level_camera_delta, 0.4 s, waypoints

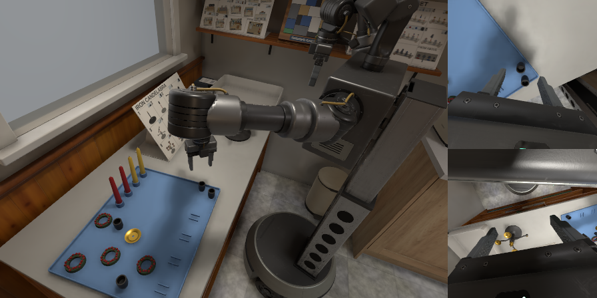R 353 304 802, 0 100 0, -38 0 -92, 110. L -43 632 647, 1 100 -1, 93 0 37, 67. Base. Camera 766, 5 64 77, 100 -8 0

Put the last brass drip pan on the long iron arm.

R500500500 L400523384501500500500 B500500500
